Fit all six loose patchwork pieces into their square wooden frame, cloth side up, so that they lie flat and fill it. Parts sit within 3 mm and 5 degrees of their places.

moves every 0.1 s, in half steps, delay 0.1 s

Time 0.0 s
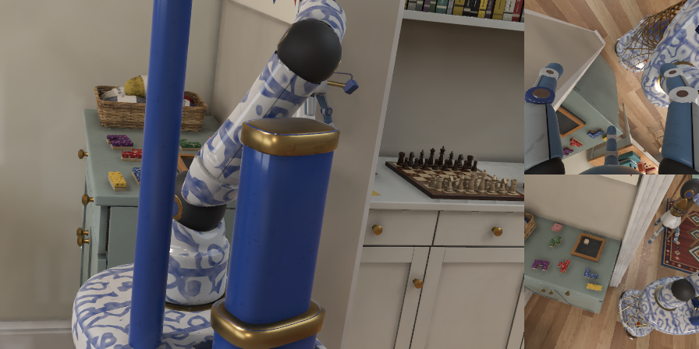C517 R528584601499600500421499438142t500418647i571541647m429541647e520533521

hold
R500494500
R500480500e500482500
R500464500e500464500
R500454500e500456500
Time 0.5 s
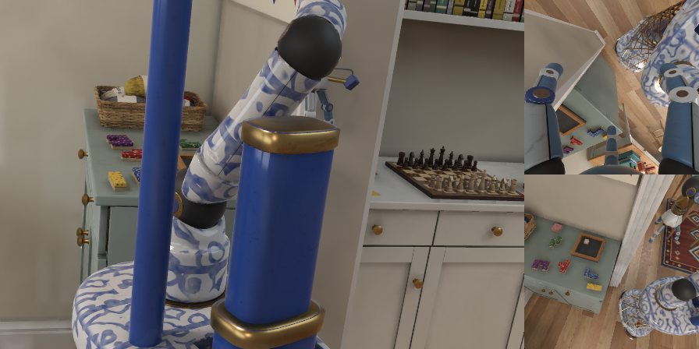C517 R528581601499600500422499438142t500418647i571541647m429541647e520532521

R500448500e499456502
R500452500e499456502
R500460500e500458500
R500470500e501460498
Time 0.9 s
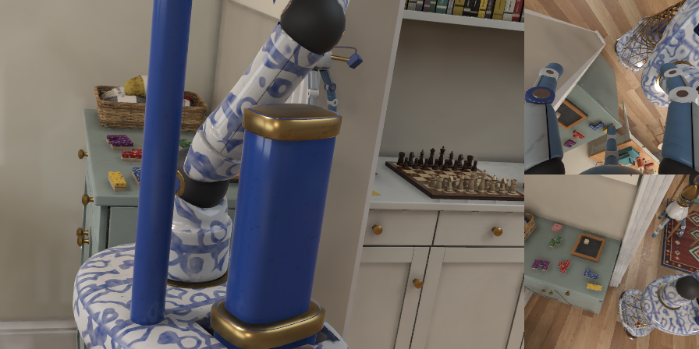C517 R528570601499600500422499438142t500418647i571541647m429541647e520520521

R500484500e503474499
hold
hold
hold
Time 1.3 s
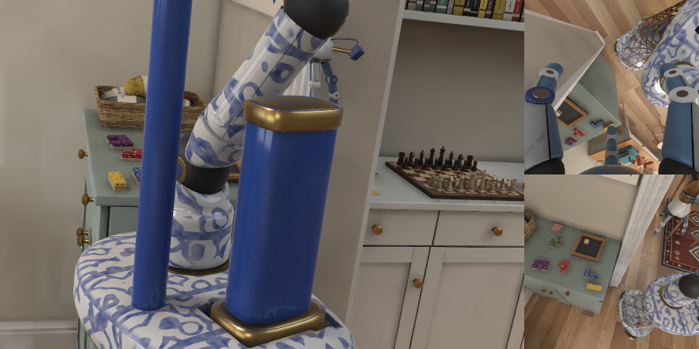C517 R528568601499600500421499438142t500418647i571541647m429541647e520516521

hold
hold
B501502497
B503506491
B506512485
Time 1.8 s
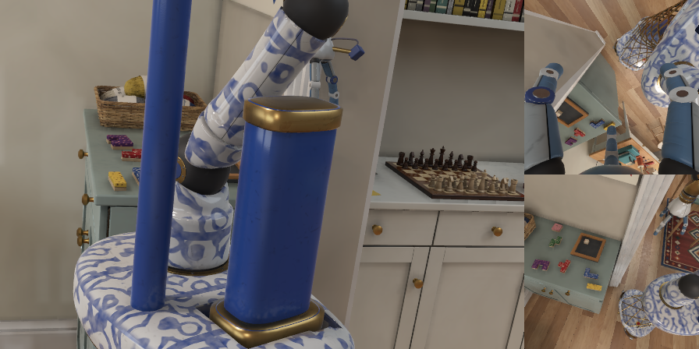C517 R528568600499600500421499439142t500418647i571541647m429541647e520516521

B509517478
B511521472
B513525466
B516531459
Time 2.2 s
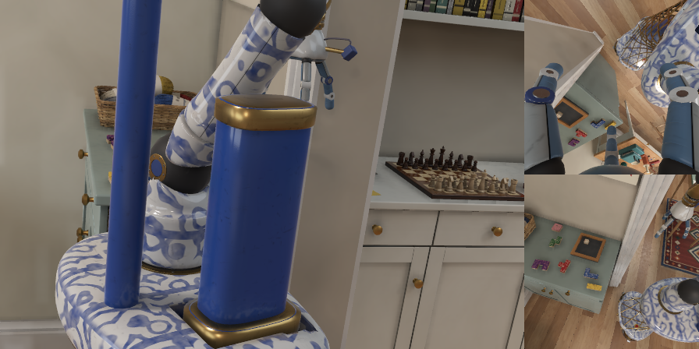C517 R524568596499600500417499444142t500418647i571541647m429541647e511516518

B519535453
B521538448
B524542443
B525545438
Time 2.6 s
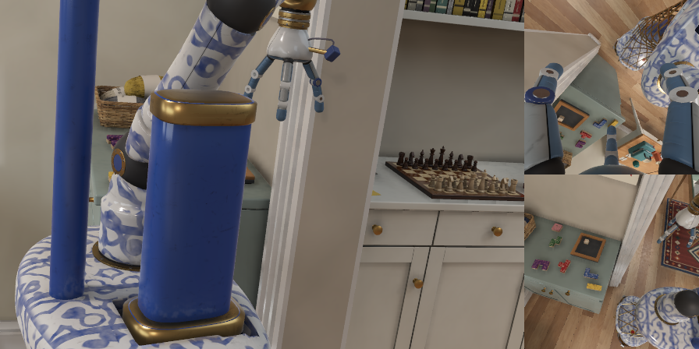C517 R516568588499600500410499457142t500418647i571541647m429541647e493516512

B528549433
B529551430
B532555425
B533556423
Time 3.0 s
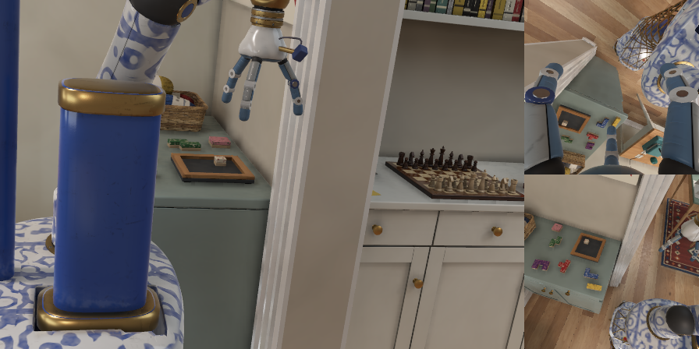C517 R502568579499600500403499477142t500418647i571541647m429541647e465516510

B534559419
B535560417
B536561416
B536562415
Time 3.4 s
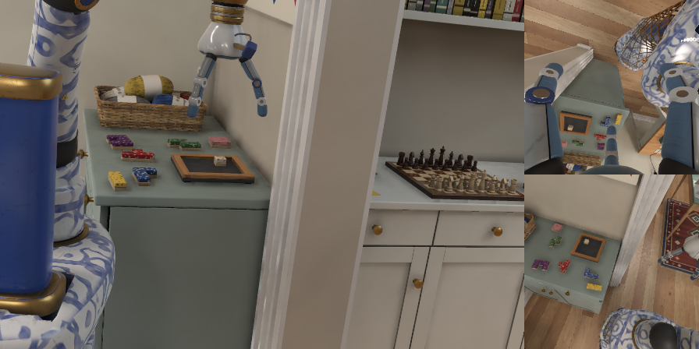C517 R481568571499600500400499504142t500418647i571541647m429541647e423516516

B536562415
B536561416
B536561416
B536560417
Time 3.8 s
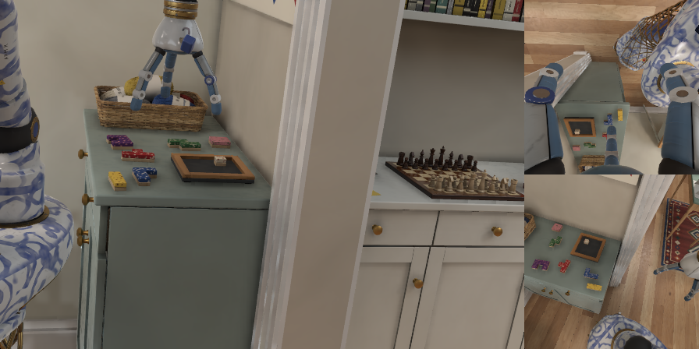C517 R461568570499600501404499529142t500418647i571541647m429541647e391516531

B535559418
B533557421
B532556423
B531553427
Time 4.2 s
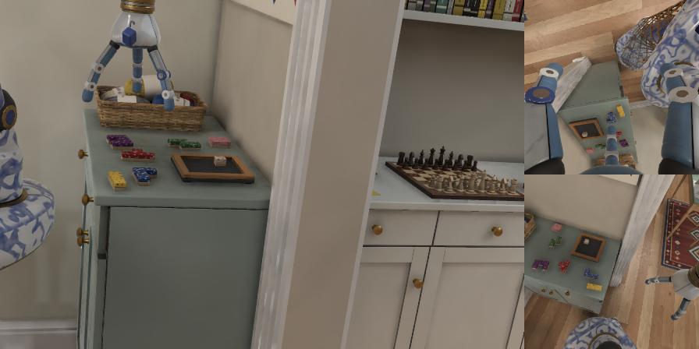C517 R445568573499600501413499549142t500418647i571541647m429541647e371516547

B529551430
B527548435
B525544440
B522541445
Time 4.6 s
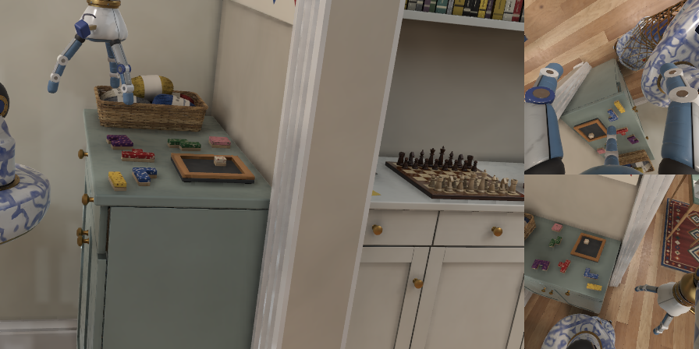C517 R428568580500600501426499567142t500418647i571541647m429541647e348516575

B520537450
B518533455
B516529461
B513524467
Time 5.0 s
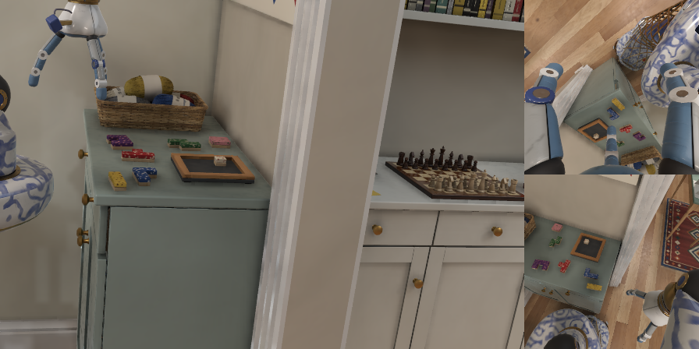C517 R420568585500600501435499576142t500418647i571541647m429541647e340516588

B510520473
B507515480
B505510487
hold
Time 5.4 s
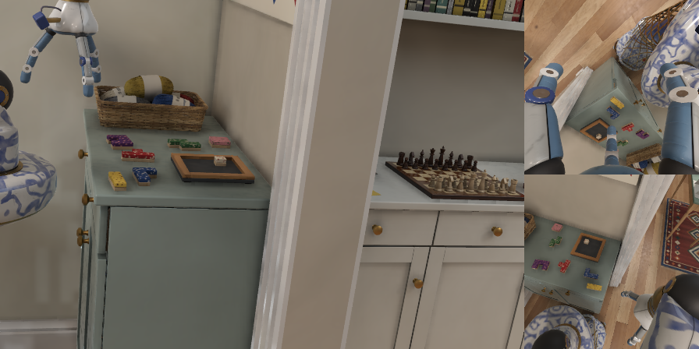C517 R415568588500600501441499581142t500418647i571541647m429541647e336516599

hold
hold
hold
hold
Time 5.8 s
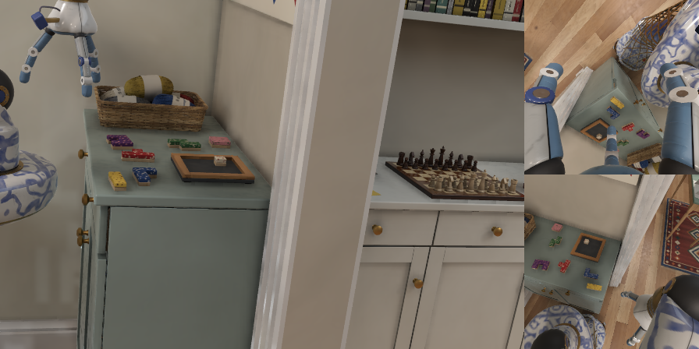C517 R415568588500600501441499581142t500418647i571541647m429541647e335516600

hold
R503506516500502500500t500501500i499500500m501500500
R504516536500504500500t500507500i494497500m506497500
R507526558500506500500t500512500i490494500m510494500
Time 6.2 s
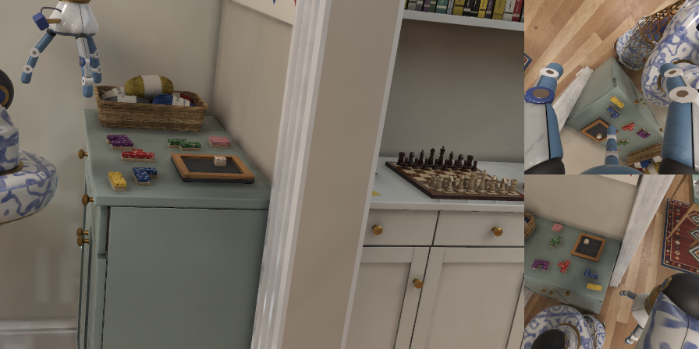C517 R415569591500600501442499581142t500419647i570541647m430541647e335516600

R511534576500508500500t500511500i491494500m509494500
R513540594500510500500t500509499i491495499m509495499
R514544603500510500500t500506500i491495500m509495500
R515546607503510499500t500505500i490495500m510495500
